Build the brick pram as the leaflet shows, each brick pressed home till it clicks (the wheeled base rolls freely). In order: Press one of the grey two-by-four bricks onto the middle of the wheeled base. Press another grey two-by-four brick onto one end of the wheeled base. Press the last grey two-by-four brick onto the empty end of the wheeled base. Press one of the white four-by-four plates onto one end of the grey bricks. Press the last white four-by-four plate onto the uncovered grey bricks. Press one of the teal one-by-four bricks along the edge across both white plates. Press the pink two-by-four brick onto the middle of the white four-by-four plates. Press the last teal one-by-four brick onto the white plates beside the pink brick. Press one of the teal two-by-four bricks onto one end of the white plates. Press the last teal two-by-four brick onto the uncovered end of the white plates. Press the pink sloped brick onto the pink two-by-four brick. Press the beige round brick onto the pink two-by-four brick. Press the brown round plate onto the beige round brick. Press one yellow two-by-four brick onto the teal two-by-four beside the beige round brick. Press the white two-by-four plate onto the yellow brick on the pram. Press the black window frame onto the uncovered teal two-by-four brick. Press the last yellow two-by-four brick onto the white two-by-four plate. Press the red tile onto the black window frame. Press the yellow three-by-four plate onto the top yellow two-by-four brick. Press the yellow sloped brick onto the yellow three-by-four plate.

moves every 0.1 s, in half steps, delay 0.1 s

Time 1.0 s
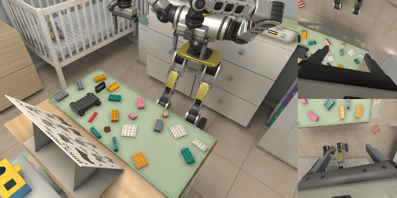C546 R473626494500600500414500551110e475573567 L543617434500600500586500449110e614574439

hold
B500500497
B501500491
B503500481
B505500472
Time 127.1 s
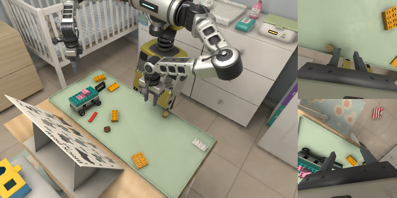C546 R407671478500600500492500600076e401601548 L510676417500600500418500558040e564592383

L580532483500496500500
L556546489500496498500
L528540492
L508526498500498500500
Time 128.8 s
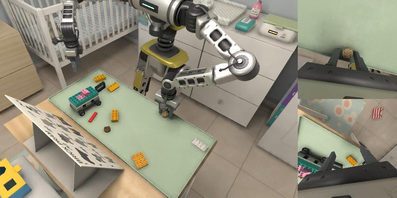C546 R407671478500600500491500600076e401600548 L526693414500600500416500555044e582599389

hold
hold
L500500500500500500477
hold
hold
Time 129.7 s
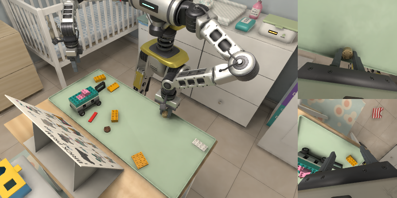C546 R407671478500600500491500600076e401600548 L526692413500600500416500555031e582599389

L434456509500508500500
L412466511500512500500
L404472513500512500500e396498474
L402474513500512500500e394498482
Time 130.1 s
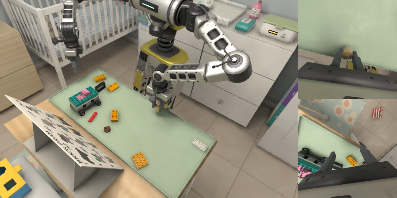C546 R407671478500600500492500600076e401600548 L513682415500600500420500560031e572598386

L402476513500512500500e400496490
L404476513500510500500
L402476513500510500500
L402476513500512502500
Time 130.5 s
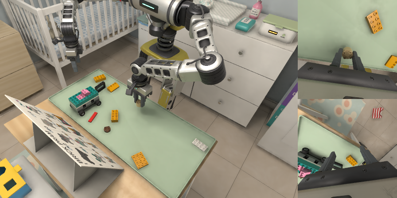C546 R407671478500600500492500600076e401600548 L491677417501600500426501567031e549597382

L404476513500512502500
L404476513500512500500
L402476513500512500500
L402474513500510502500
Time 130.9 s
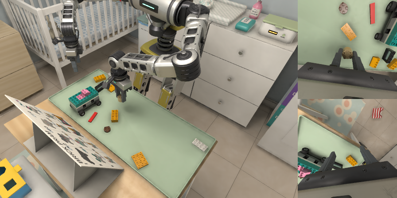C546 R407671478500600500492500600076e401601548 L469671419501600500432500574031e529596386

L404474513500510502500
L404476513500512502500
L404476513500512500500
L404476513500510500500
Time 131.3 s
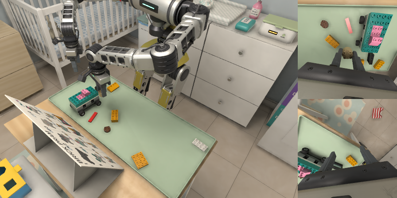C546 R407671478500600500492500600076e401601548 L447666422500600500439500579031e512595394

L402476513498510502500
L416486509498510502500
L440502507500508502500
L464514501500506502500
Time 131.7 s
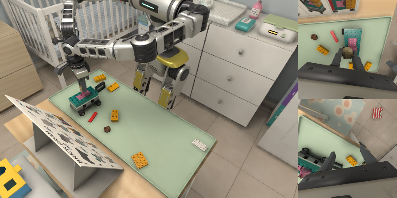C546 R407671478500600500492500600076e401601548 L426661424501600500446500584031e496595407

L486518498
L498518498
L500514498
L500510500
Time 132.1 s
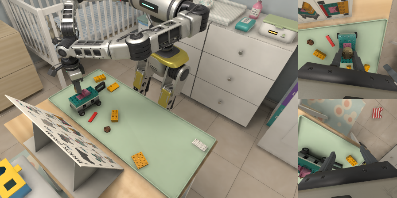C546 R407671478500600500491500600076e401601548 L422664424500600500448500586031e492597412

L500508500
hold
hold
L500500500
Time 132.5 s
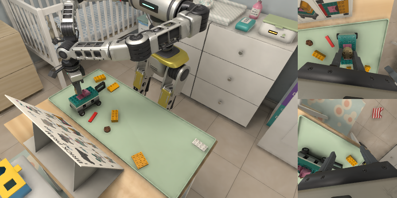C546 R407671478500600500492500600076e401601548 L422666424500600500448500585031e492598412

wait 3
L502508502
L502518502
L502522500
L500520500
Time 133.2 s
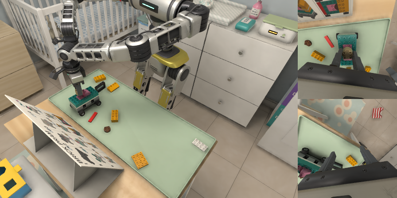C546 R407671478500600500492500600076e401601548 L422669425500600500448500585031e492599413

L500516502
L500512502
L502508502
L502508500
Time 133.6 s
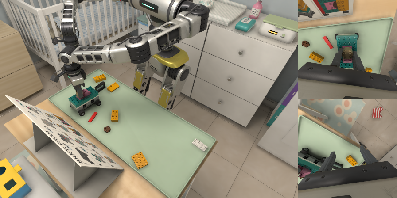C546 R407671478500600500492500600076e401601548 L422672425500600500448500585031e492601413

L500508500
L500508500
L500510500
L500514500
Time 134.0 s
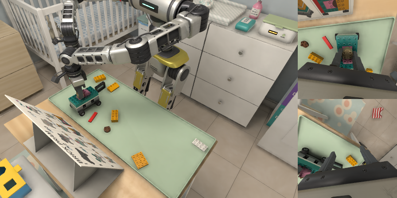C546 R407671478500600500492500600076e401601548 L422673425500600500448500585031e492602414

L502520500
L502524502
L502522502
L502524502
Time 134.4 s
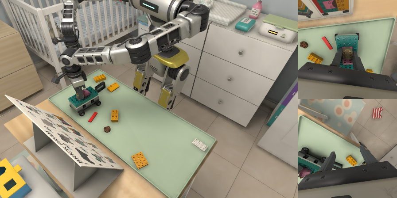C546 R407671478500600500492500600076e401600548 L422674425499600500448500585031e492602414

hold
hold
L502518502
L502510502
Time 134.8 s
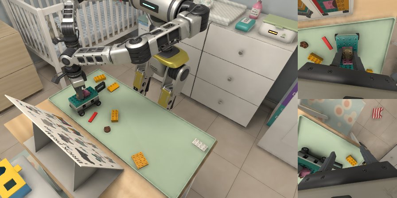C546 R407671478500600500492500600076e401601548 L422674425499600500448500585031e491603414

L502506502
L502504502
hold
hold
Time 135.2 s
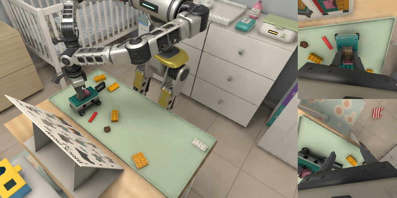C546 R407671478500600500491500600076e401601548 L422674425499600500448500585031e492602414

L500504500500500498510
L500504500500500498509
L500496502
L502474502
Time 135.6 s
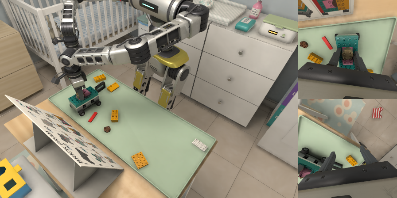C546 R407671478500600500492500600076e401601548 L422674425500600500448500585039e491603414

L504452496
L520450478
L539466459
L553496445
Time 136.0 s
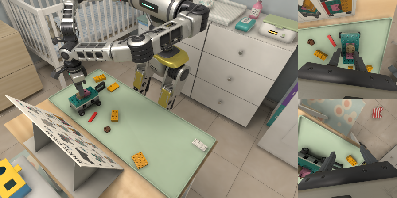C546 R407671478500600500492500600076e401601548 L425665422500600499448501585040e494598410

L561520437
L565530435
L565532435500502500500
L565534435
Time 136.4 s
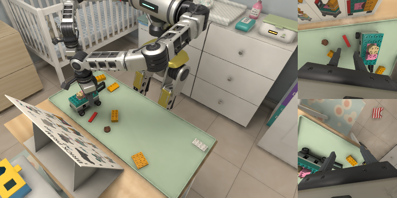C546 R407671478500600500492500600076e401601548 L439669408500600500448500585040e507598397

L563534435
L559542439e550510473
L553552447e544514481
L535556465500502500500e526522492
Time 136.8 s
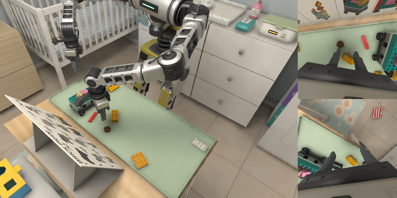C546 R407671478500600500492500600076e401601548 L453678395500600500449500586040e520600390

L516556480
L506542492
L502524498
hold
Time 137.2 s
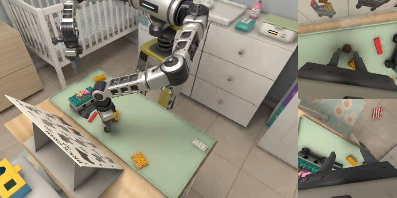C546 R407671478500600500492500600076e401600548 L457689391500600500450500586040e524605389

hold
hold
L500500500500500500504
hold
hold
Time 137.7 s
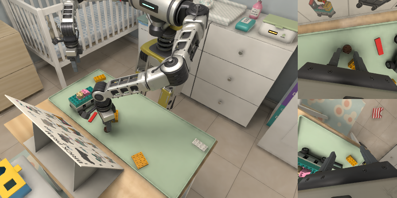C546 R407671478500600500492500600076e401601548 L457689391500600500450500586043e524606389

hold
L500508500
L500522496
L500528496
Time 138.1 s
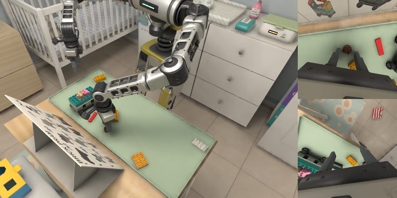C546 R407671478500600500491500600076e401601548 L457690391500600500450500586044e523606390

L500520498
L498510500
hold
L500502500
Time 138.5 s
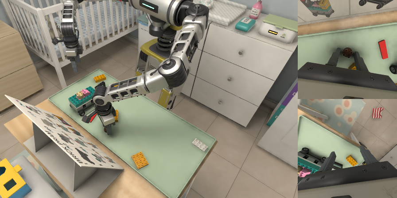C546 R407671478500600500491500600076e401601548 L457694390500600500450500586044e522609391

hold
hold
L500500500500500500477
hold
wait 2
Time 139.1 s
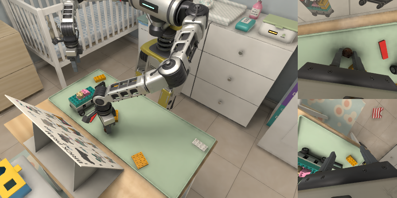C546 R407671478500600500492500600076e401601548 L457694390500600500450500586031e522609391

L500486502500498500500
L496462504500492500500
L482444516500486500500
L463440537500482500500
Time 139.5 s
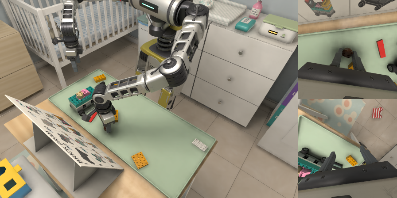C546 R407671478500600500492500600076e401601548 L457691391500600500447500585031e523607390

L451442553500478500500
L445446557500476500500
L443450559500476500500
L443452559502476500500
